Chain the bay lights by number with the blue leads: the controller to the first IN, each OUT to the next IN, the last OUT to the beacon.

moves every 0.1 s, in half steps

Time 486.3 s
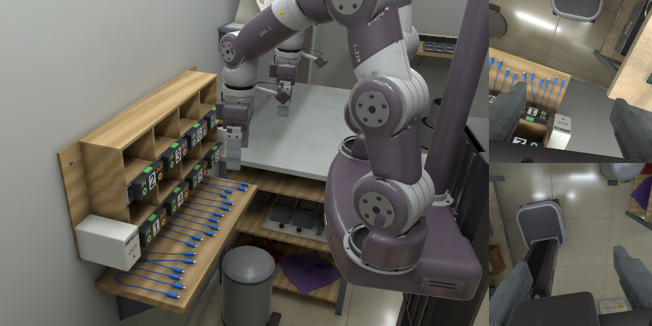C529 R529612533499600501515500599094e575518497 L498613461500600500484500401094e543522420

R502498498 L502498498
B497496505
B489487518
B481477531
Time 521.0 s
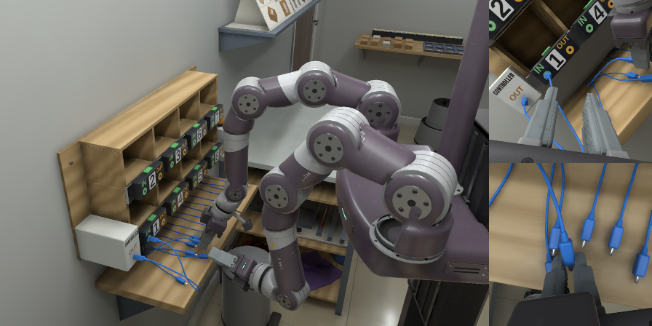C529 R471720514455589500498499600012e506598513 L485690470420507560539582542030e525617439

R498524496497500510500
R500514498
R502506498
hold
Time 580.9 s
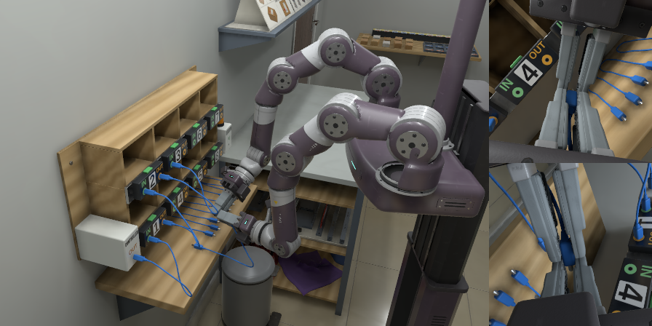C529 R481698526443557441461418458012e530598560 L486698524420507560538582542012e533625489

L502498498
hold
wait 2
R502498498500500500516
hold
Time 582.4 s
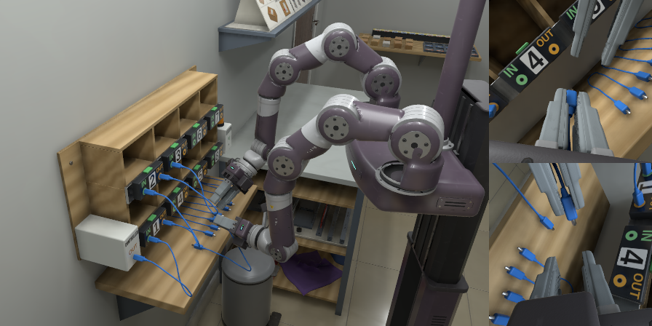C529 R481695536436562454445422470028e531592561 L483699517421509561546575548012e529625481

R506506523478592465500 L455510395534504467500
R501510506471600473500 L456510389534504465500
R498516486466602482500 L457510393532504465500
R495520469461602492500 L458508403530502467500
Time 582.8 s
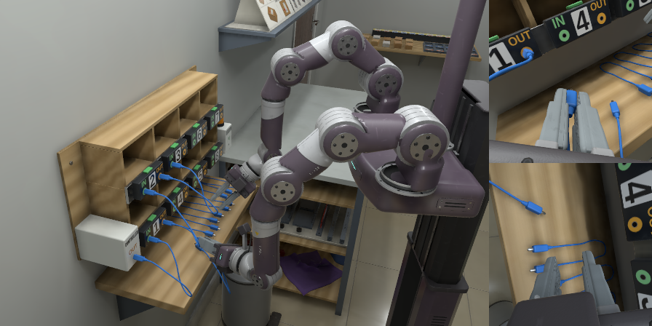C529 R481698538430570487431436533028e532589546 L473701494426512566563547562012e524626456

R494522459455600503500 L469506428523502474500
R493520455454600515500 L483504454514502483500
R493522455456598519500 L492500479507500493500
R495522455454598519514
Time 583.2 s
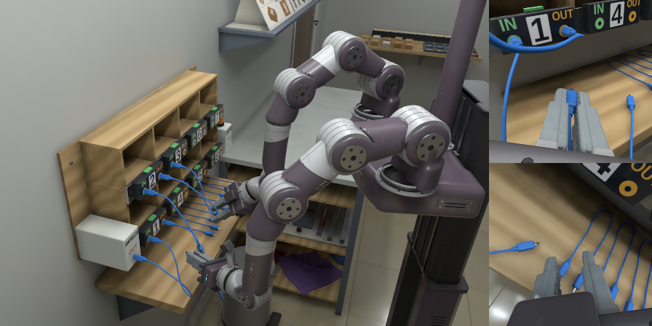C529 R479702528426566517480455587028e536597525 L469703482429514569569530566012e524627445

R499526454453598511500
R503528452449598503500
R505528452450598497500
R505526452454594495500
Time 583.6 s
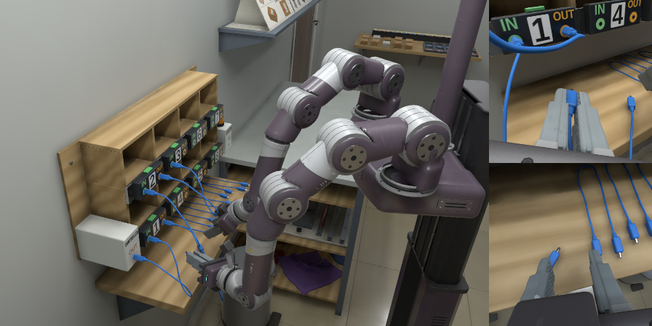C529 R478708518446574540548489587042e536604512 L469703482428514568569530566012e524627445

R508522463468572497500
R509514477482546498500
R507504493492524499500
R504500500
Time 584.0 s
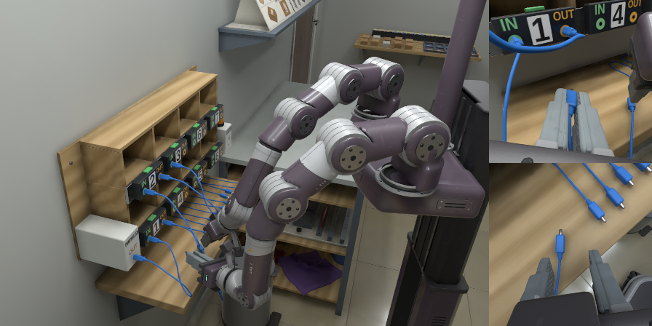C529 R479712512464582545578500563042e535610510 L468703483428513568569530566012e524627445

hold
R502498502
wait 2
R504498504
R503498506
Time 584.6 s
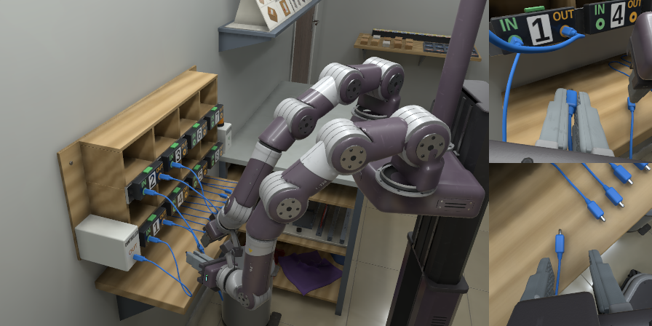C529 R479712512464582545578500563042e535610510 L468703483428513568569530566012e524627445

L502498504
hold
R502498502
hold
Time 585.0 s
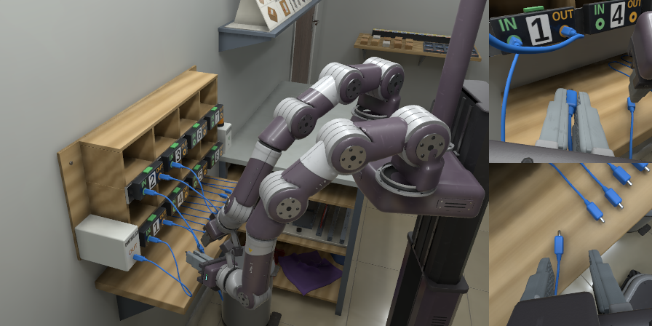C529 R479712512464582545578500563042e535610510 L468703483428513568569530566012e524627446

R493508505500498500486
R479530512498496500500
R468546517498494502500
R462552518498494502500
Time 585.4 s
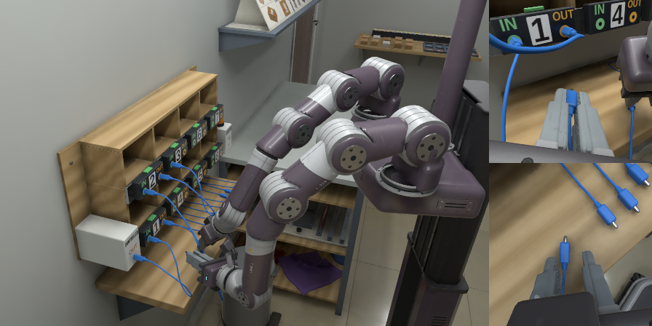C529 R474719515463582544576500565028e534618513 L468703483428514568569530566012e524627446

R470542515500494502500e502570522
R485522510
R496506504 L504496500
hold
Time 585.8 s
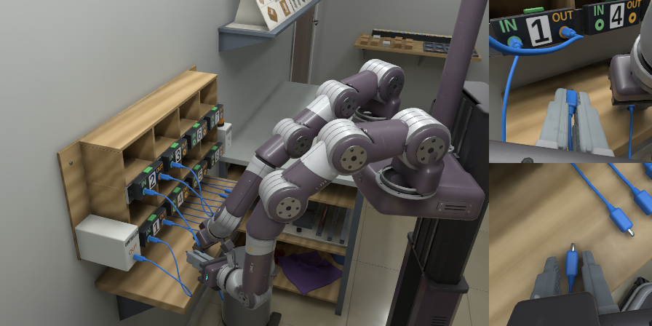C529 R470723516461582543575501566028e535627516 L469702483428513568569531566012e524627445

hold
R500504504500500498473
hold
R504504504500500500500
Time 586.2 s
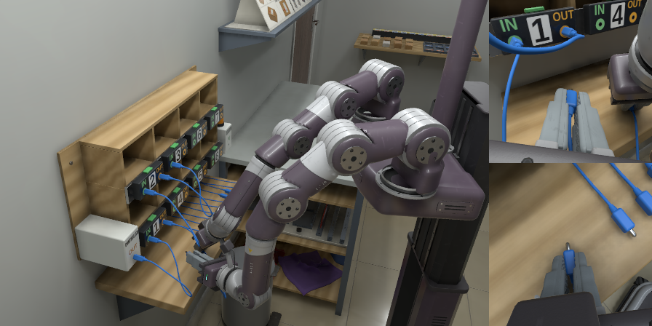C529 R470723516462582543575500566012e535627516 L468703483428513568569530566012e524627445

hold
hold
hold
hold
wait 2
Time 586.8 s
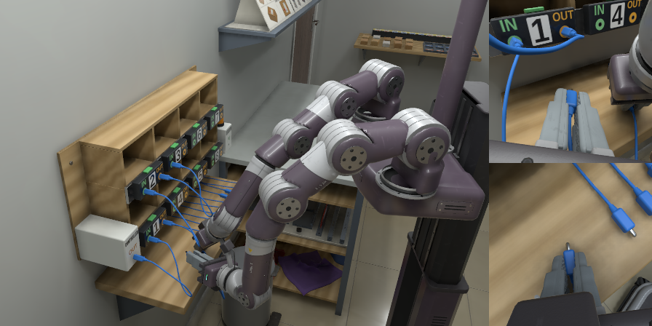C529 R470723516461582543575501567012e535627516 L469702483428513568569530566012e524627445

R506496505 L514498498
R510486505500498500500 L533498491
R511468509502492502500 L558498484
R514454516504486504500 L581496478
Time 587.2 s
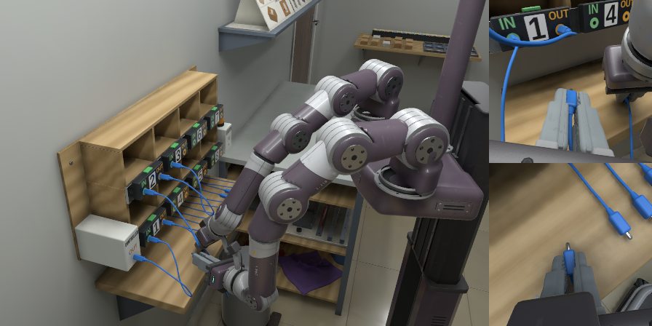C529 R471721517460581542573501569012e534621515 L475703481428514568569530566012e525626442

R510444535509474509500 L594492484
R504436553514464516500 L595486500
R500422560512466521500 L581478531498498502500
R497406562503474526500 L564470557496492504500
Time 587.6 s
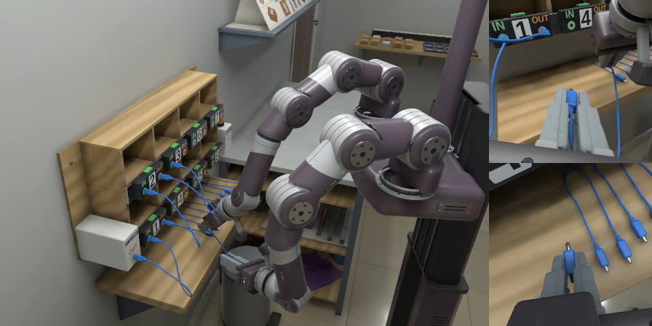C529 R472709524445575538558501582012e534603519 L492701479428514568568531567012e528624439

R495394562489480529500 L544466575489484507500
R494390554477482530500 L529466582485478510500
R496390538469484523500 L513466582483474512500
R498390520468486513500e549412570 L496468578482472514500
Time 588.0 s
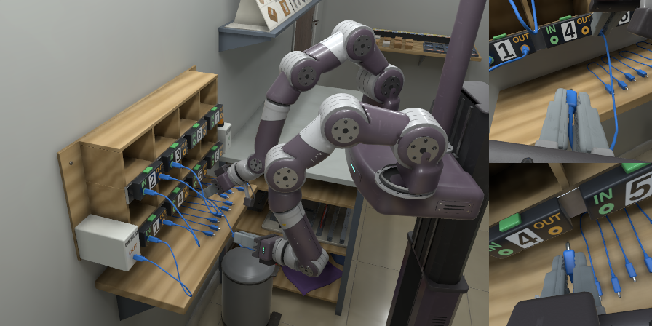C529 R471684536425564517541524588012e539583534 L499693497418515555556542572012e526619468

R497390506467486505500 L464474569482470514500
R499390494466484498500 L434480555483470512500
R497394488464484496500 L411488541483470510500
R495400489464484496500 L402494530485472510500
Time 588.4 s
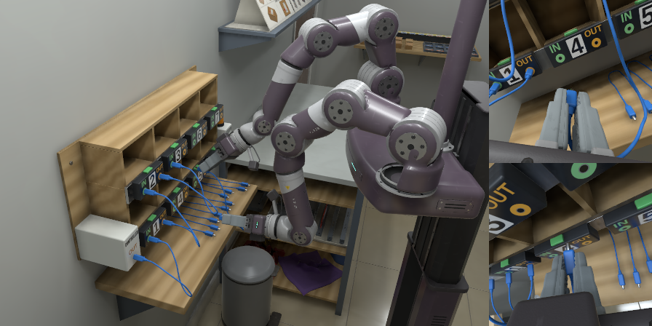C529 R471662536425565493531546583012e551565546 L487689509407513535536556575012e533614494

R495422491466484496500 L403498526489478507500
R499448492468486497500 L411498527492486503500
R499472492474488497500 L431498521496492500500
R499488492484492498500 L457498511
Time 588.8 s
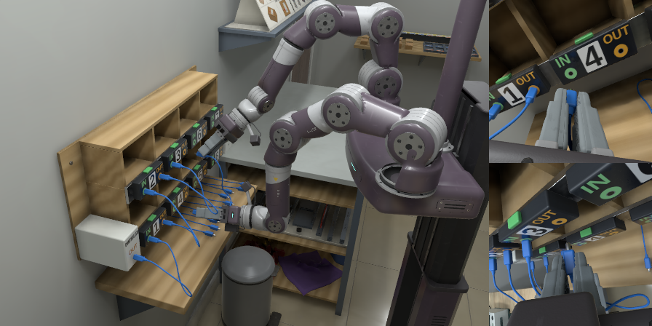C529 R471650535428564471525562574012e552556552 L469689515403511523525562575012e532614498

R501496494492496501500 L479498504
hold
R502496498
hold
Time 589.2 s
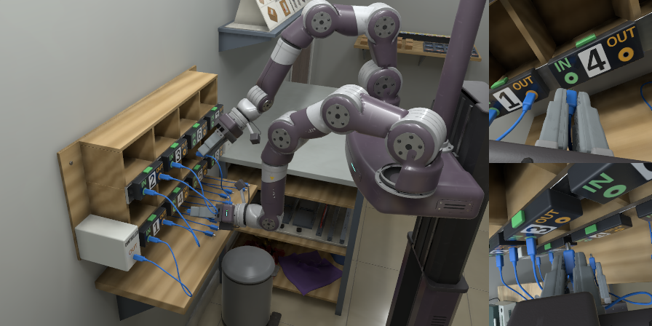C529 R471650535429562467524565572012e551556553 L466689515403511523525562575012e531614497

hold
hold
R500498496 L500500498
R501498494 L500500496
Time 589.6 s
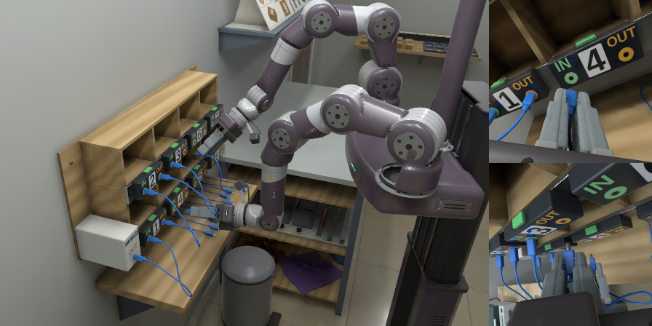C529 R471650535429562468524565572012e551556553 L466689515403511523525562575012e531614497

hold
hold
hold
R492500503 L490498503
